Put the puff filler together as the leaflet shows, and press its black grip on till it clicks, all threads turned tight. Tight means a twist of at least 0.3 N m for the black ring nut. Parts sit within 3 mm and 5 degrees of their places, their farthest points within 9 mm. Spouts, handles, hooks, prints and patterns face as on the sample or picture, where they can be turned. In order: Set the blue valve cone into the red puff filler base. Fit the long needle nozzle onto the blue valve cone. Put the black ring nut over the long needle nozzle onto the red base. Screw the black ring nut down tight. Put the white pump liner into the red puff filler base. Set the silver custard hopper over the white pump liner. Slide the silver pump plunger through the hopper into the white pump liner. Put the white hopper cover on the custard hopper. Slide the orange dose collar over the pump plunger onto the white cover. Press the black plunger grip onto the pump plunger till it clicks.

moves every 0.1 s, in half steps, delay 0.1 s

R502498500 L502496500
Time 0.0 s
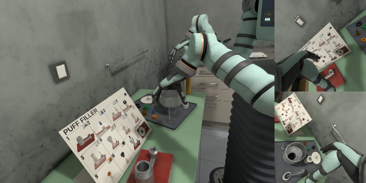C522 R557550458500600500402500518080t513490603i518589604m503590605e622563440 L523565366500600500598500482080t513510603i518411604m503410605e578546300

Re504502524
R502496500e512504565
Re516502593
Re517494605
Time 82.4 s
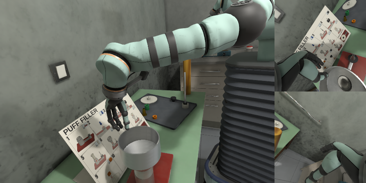C522 R622525538500600500427500568080t513490603i518589604m503590605e699511556 L483568345523595478571469437022t513478604i518443605m504444605e559508339

L538492595504520504500
L544496601506524502500t500503500i500497500m500497500
L548498601508526503500t500504500m500496500
L552498601508528503500
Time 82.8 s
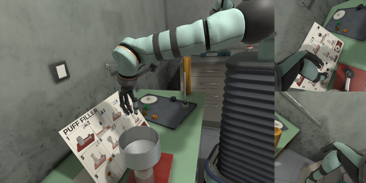C522 R622525538500600500427500568080t513490603i518589604m503590605e699511556 L491567365516596477561472426024t513479604i518442605m504442605e564506335

L556496598508530503500i500498500
L560494594510532503500
L564490592510534503500
L568488591510536503500
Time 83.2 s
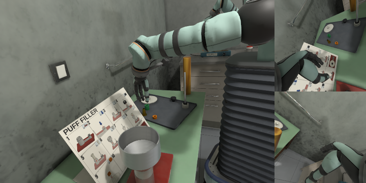C522 R622525538500600500427500568080t513490603i518589604m503590605e699511556 L502567387509597479543477412029t513482604i518440605m504439605e565507334

L573488587510538503500
L575486585512536501500
L575482583512536501500
L575480581510536501500
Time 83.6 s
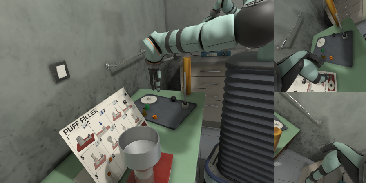C522 R622525538500600500427500568080t513490603i518589604m503590605e699511556 L518565406502599484518484403029t513482604i518439605m504439605e565508334

L577480579510536499500
L579482579510536499500e478518525
L579482579510534499500e476526531
L577482579510532497500e472528538
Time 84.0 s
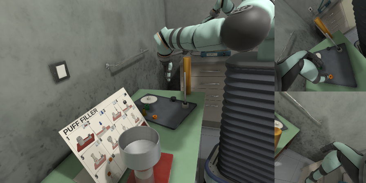C522 R622525538500600500427500568080t513490603i518589604m503590605e699511556 L534561423499600490491490401029t513482604i518439605m504439605e561510338

L575484581508530497500e465532548
L575486583508530497500e464540556
L573490583508526497500e466544568
L569494581506522498500e469546574
